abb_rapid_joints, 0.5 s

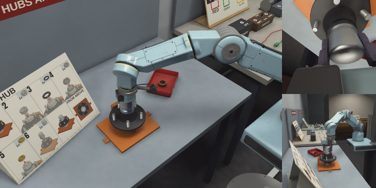R joints -46 60 11 50 -34 83 -40, 498 530 1003, 0 0 -100, 95 -32 0, 53. Torso joints 592. Base. Camera -83 948 1755, 56 -46 -69, -64 -77 0
MoveAbsJ [-46.2,60.3,11.2,50.5,-34.3,83.2,-40.1], vmax, fine, tool0;
g_MoveTo 52.6;
Set_torso [591.7];
Set_base [0.0,0.0,0.0];

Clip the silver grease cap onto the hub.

MoveAbsJ [-46.6,59.4,10.9,49.5,-34.9,86.0,-41.2], vmax, fine, tool0;
g_MoveTo 64.5;
Set_base [0.0,-0.1,0.0];
